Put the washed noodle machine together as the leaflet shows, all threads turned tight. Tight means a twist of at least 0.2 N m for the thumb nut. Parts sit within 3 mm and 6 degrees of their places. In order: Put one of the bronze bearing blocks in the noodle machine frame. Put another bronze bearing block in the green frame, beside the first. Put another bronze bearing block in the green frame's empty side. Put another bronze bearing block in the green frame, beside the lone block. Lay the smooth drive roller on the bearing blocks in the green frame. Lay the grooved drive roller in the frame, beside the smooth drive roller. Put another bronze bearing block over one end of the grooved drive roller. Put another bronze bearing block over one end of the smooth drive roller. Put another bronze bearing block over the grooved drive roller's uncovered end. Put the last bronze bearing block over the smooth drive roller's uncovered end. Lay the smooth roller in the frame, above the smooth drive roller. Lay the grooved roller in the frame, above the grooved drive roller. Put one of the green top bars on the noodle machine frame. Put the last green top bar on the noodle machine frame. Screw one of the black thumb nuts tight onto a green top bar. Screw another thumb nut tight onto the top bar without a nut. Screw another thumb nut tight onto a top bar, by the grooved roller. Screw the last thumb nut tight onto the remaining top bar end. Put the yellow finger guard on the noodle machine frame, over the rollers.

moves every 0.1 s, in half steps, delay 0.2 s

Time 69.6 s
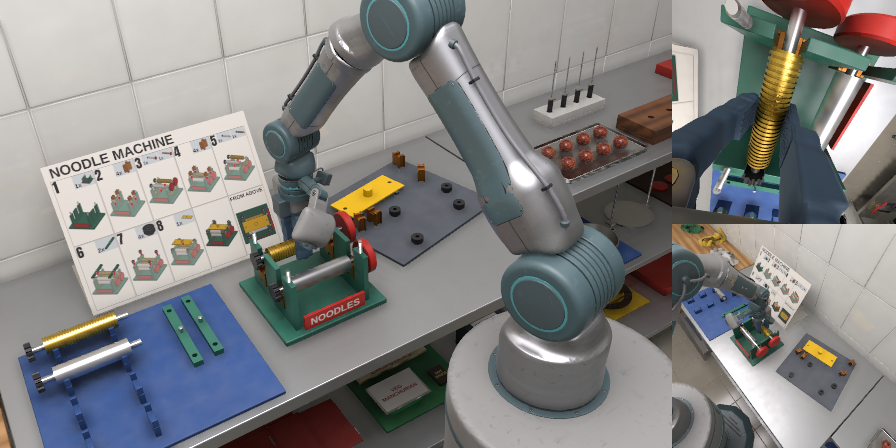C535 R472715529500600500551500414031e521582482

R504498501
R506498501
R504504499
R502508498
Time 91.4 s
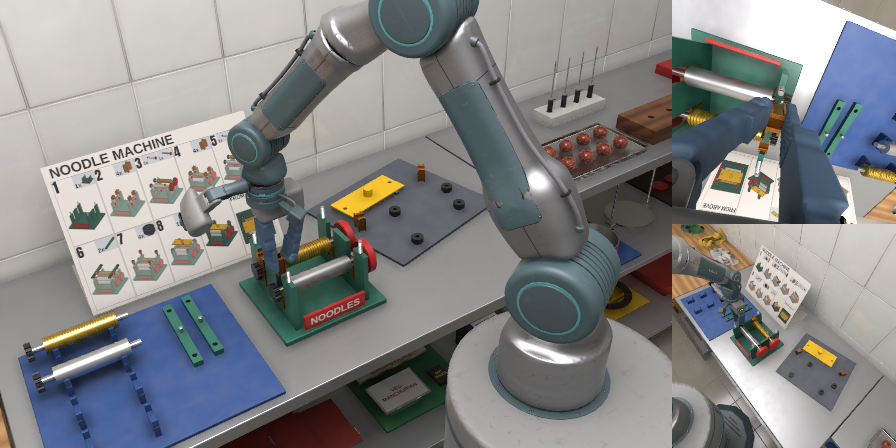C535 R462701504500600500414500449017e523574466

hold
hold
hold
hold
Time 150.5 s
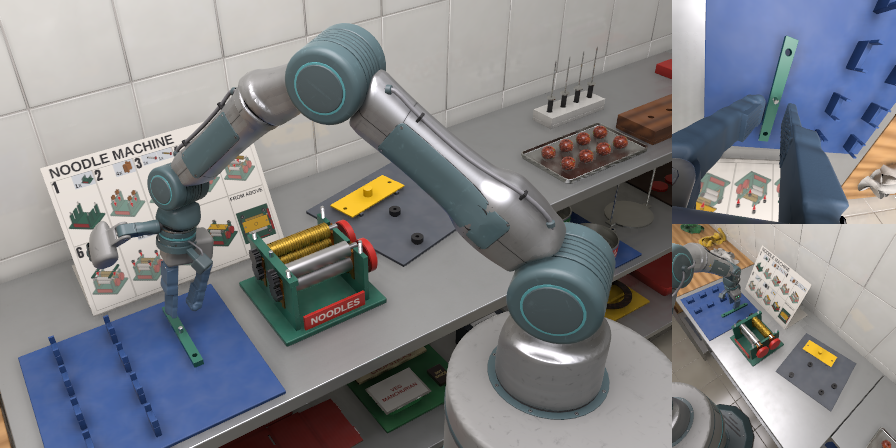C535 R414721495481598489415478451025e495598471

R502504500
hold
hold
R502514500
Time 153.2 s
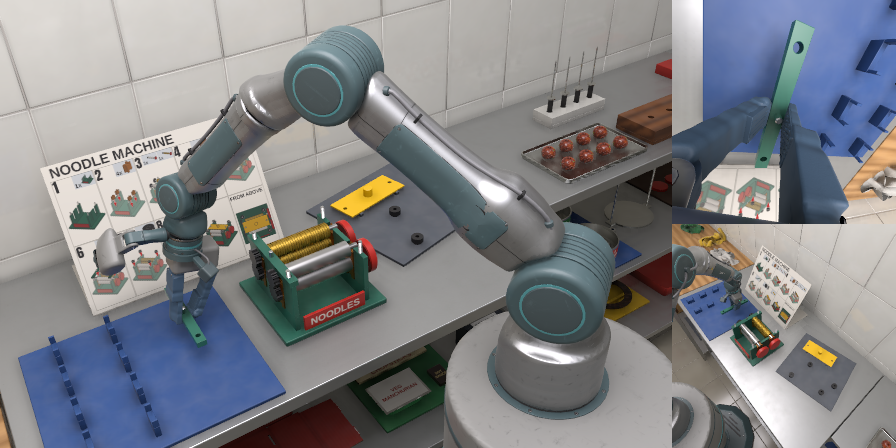C535 R417721497480597490416477451018e497596472

R581436539
R585442540
R587448540
R590454541500498498500
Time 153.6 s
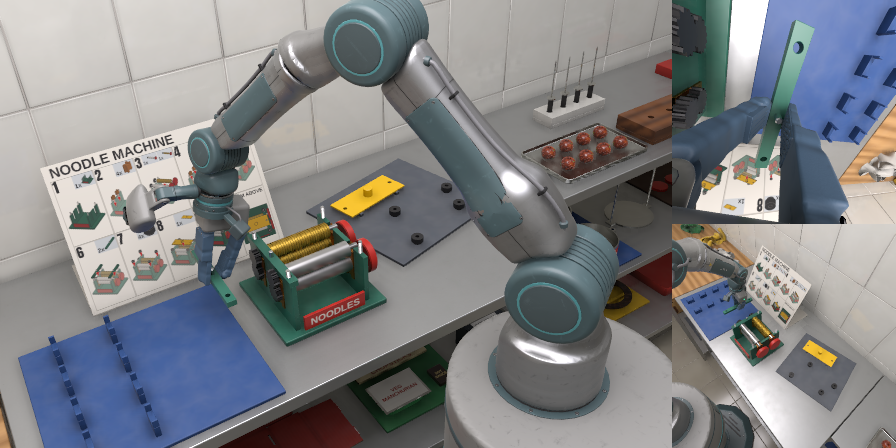C535 R432706504479597490416477451018e511583472

R592458543
R594462544
R596468544
R597474546
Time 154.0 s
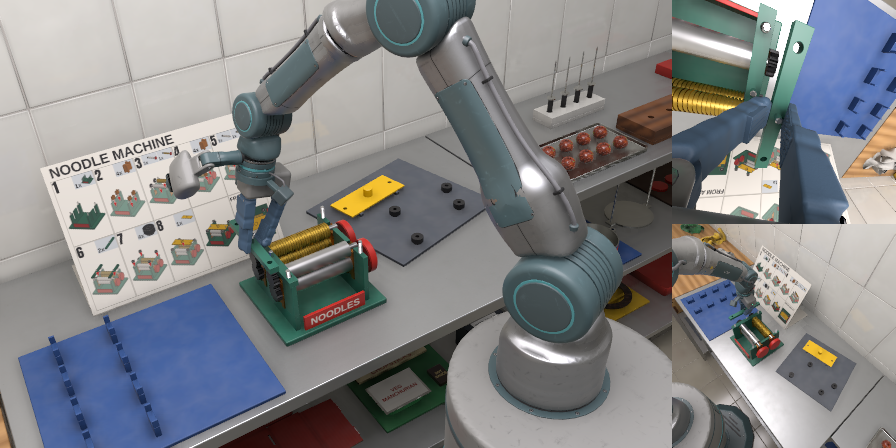C535 R451696513479597489416477450018e524575472

R595482546
R592492543
R583502539500498498500
R561508529
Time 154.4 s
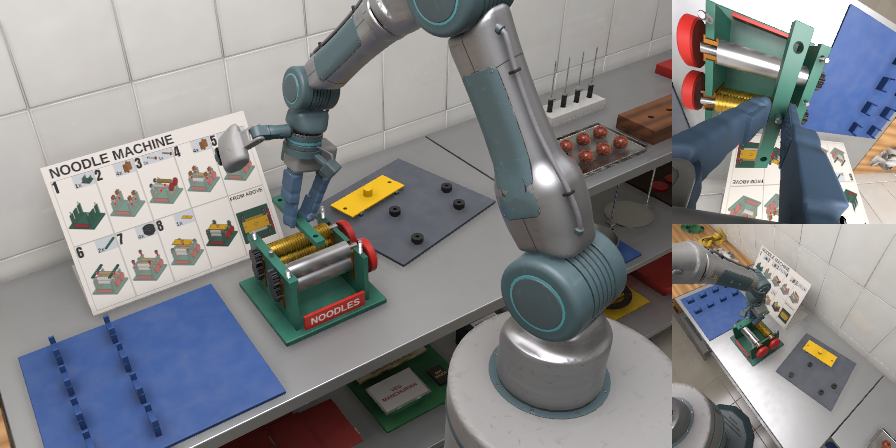C535 R471691523479597489416477451018e536571473

R538514517
R520520508
R511522504
R506512501
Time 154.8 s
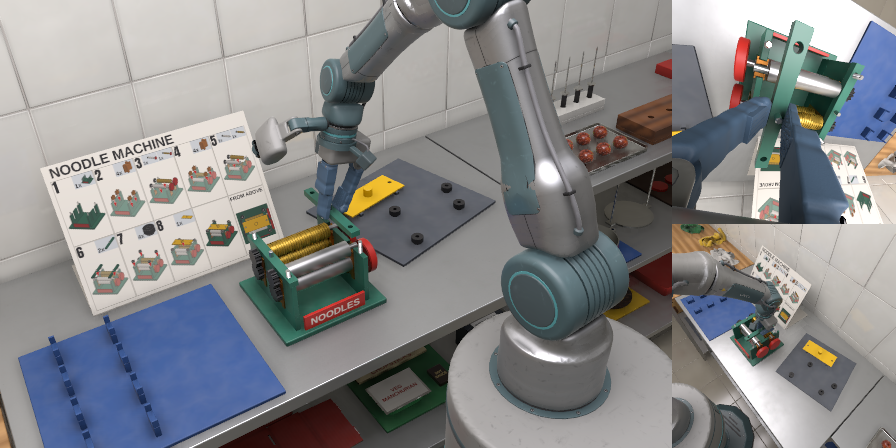C535 R485693530480597488417477450018e541570476

R504502499
hold
hold
R502496498
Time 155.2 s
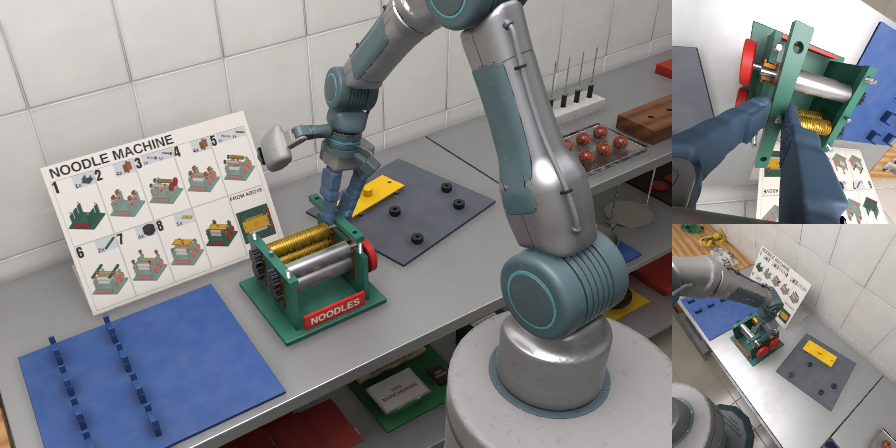C535 R486696531480597489417477450018e540571478

hold
R501496496
hold
R499496496
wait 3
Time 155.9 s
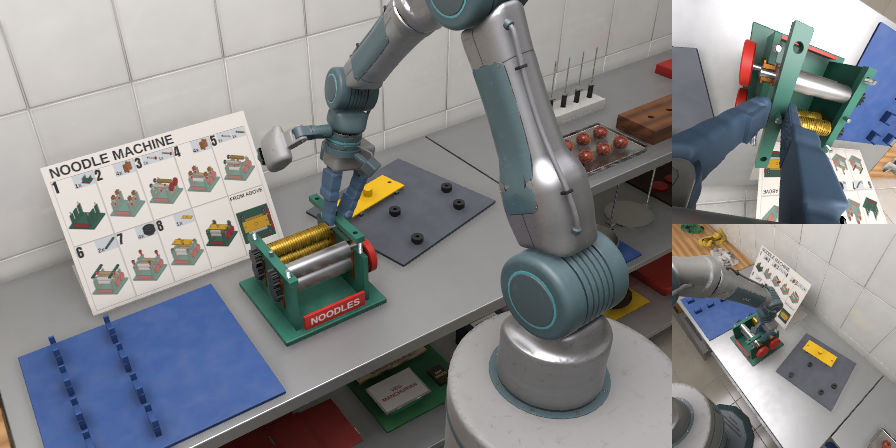C535 R486696530480597489417477450018e540571478

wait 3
R509504506
R517510513
R514512511
R507510505
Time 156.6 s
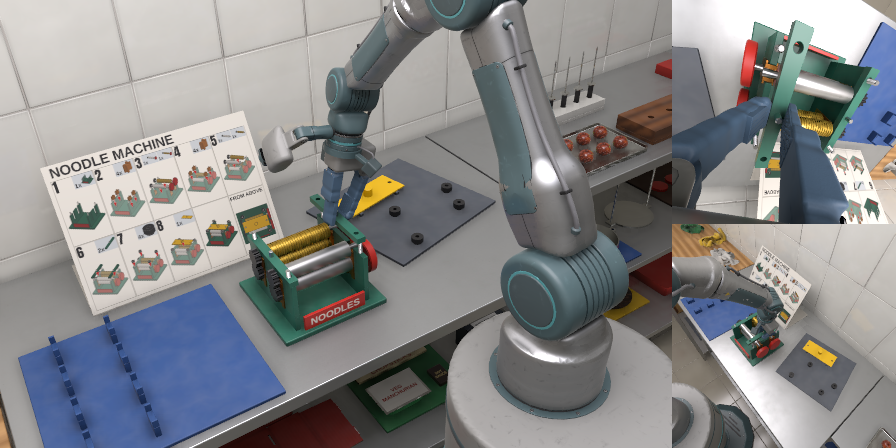C535 R487698531480597489417477450018e540571478

R504510499
R502508498
hold
hold
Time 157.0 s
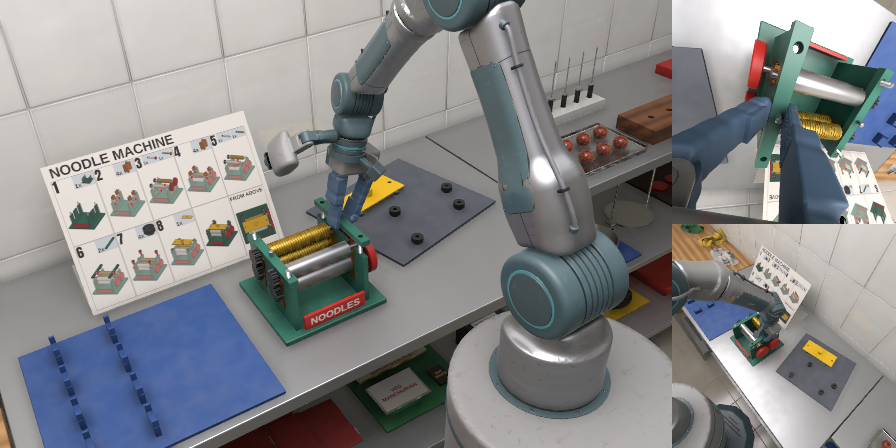C535 R488701533480597489417477450018e540573481

R502496498
hold
R502498498
R502508498
R504520499
R504522499
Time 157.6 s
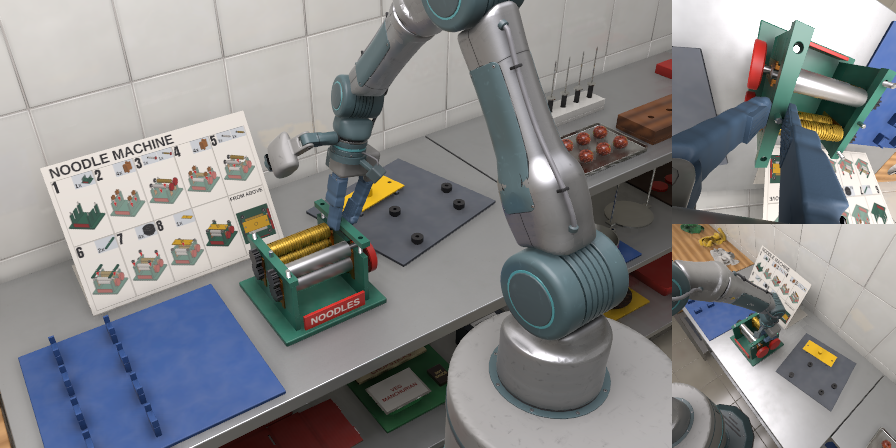C535 R488701533480597489417477450018e540573481

R502516500
R502506500
R502498498502500500500
hold
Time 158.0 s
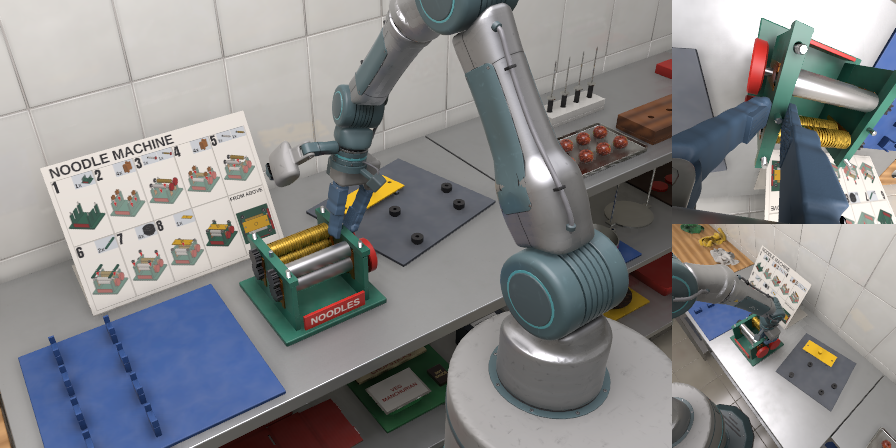C535 R488706533480597489416477450017e538575484

R502496500
R502498500500500500510
hold
hold
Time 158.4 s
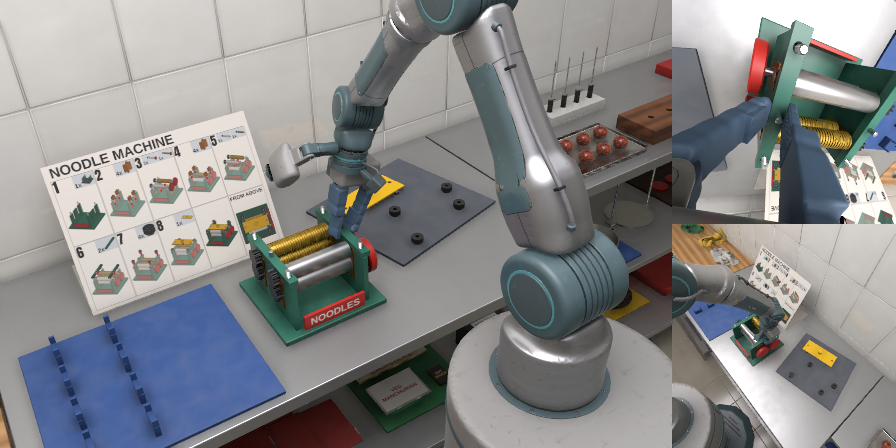C535 R488706533480597489416478450017e538575484

hold
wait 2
R502478498
R502460498500500500509
R506456499502496500500
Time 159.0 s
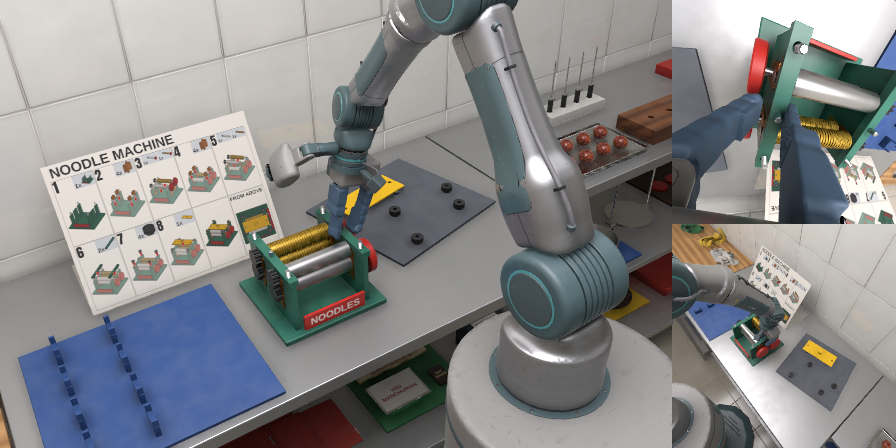C535 R488706533480597489416478450028e538575484

R513464504502492498500
R527480515504488497500
R542496524505482497500
R564518536509470494500
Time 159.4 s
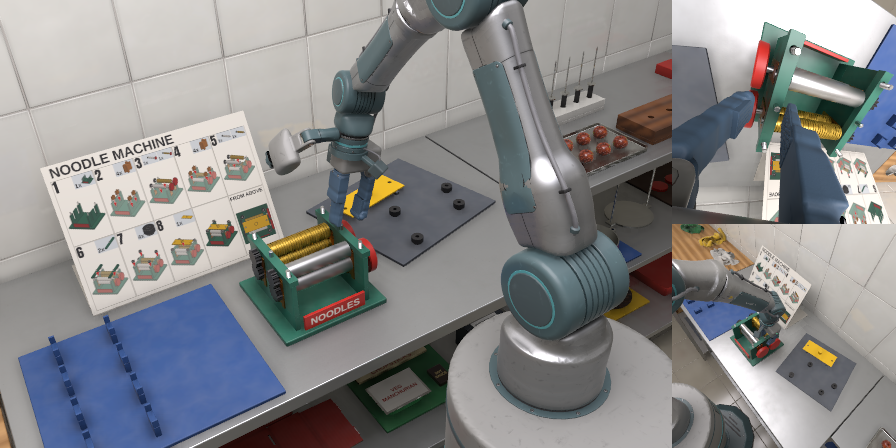C535 R489699533481598490417478448037e541572480

R583536549513460491500
R592550553512454489500
R594560553512450489500
R590566552512450489500
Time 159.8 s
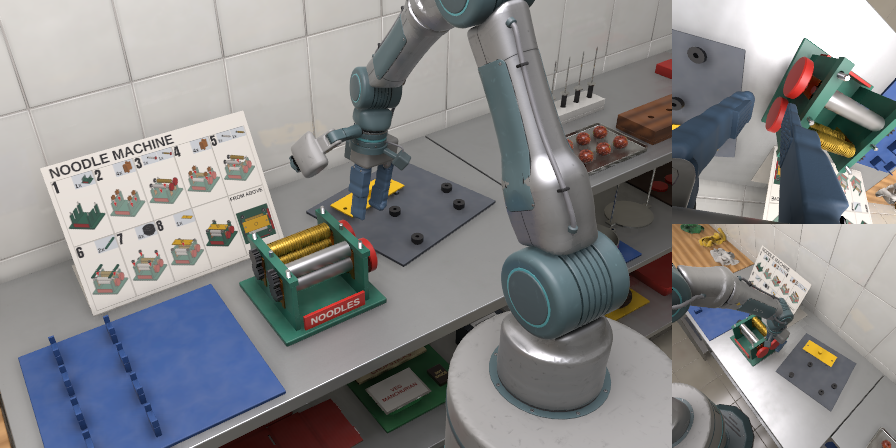C535 R500701540486599492427484433037e544573484

R583566547510454490500
R566556536508466490500
R548548527507476493500
R530538517505486493500
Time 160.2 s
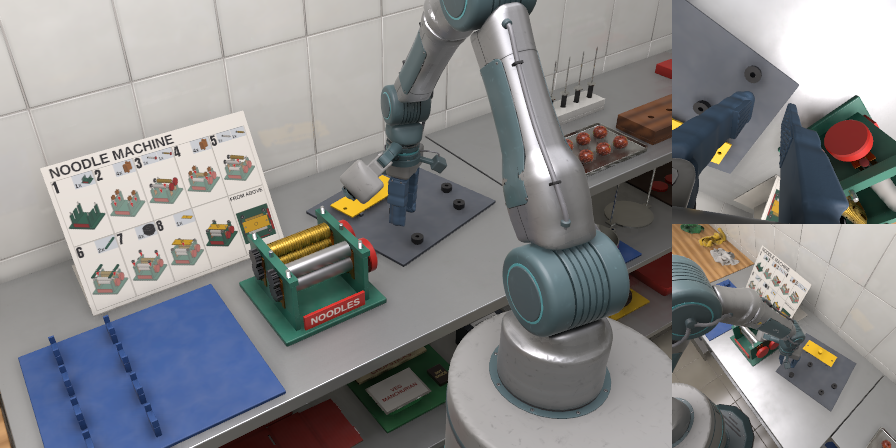C535 R521716553495600497459495409037e547579495

R520528508503494495500
R509514502
hold
hold
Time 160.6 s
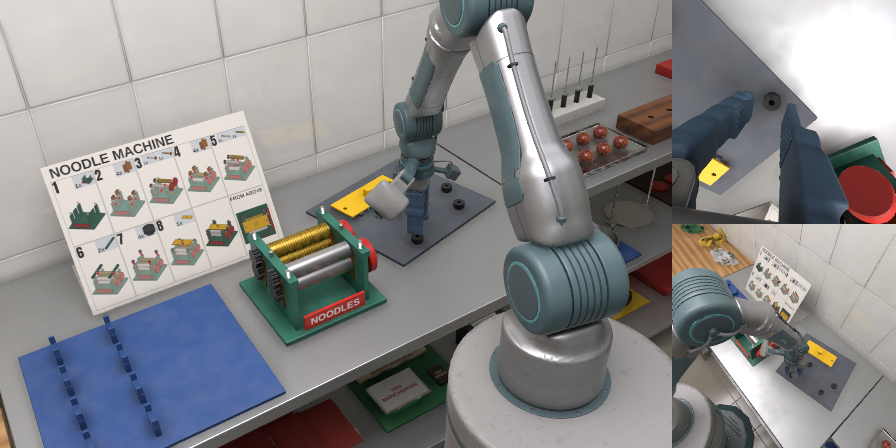C535 R529725557500600499470499404037e547584502

hold
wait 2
R498496498
hold
hold
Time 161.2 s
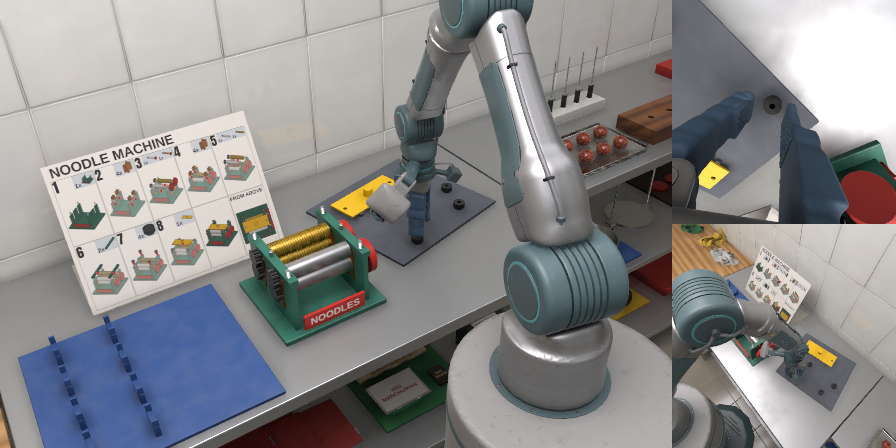C535 R530726557500600500470500404037e547585502

hold
R500514498
R500530498500498500500
R500536498
R500532498
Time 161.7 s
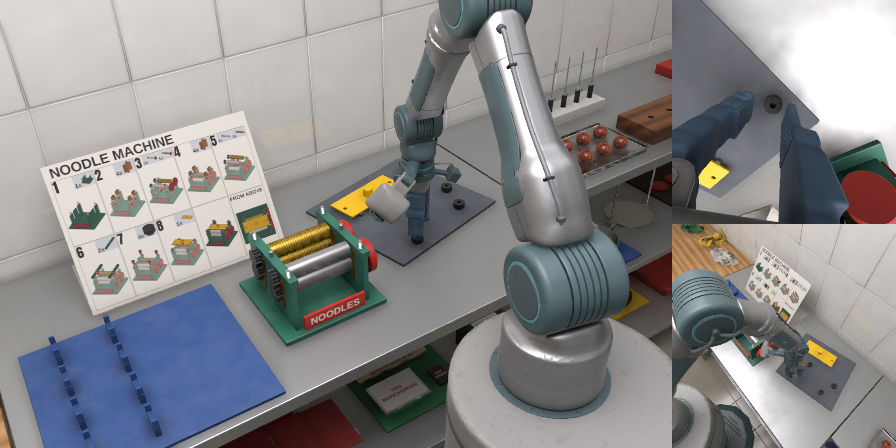C535 R529727558500600500470500405037e547585503

R500520498502500500500
R500510500
hold
hold
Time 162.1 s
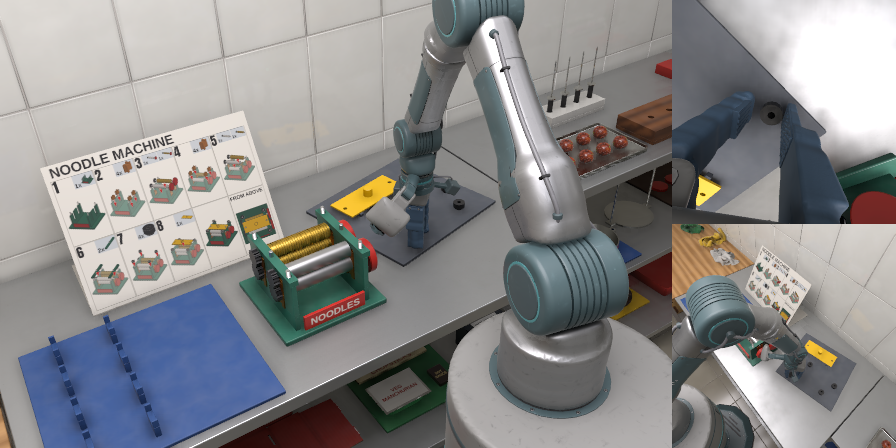C535 R529733558500600499471499404037e546589507

hold
R502498498500500500464
hold
R500498498
hold
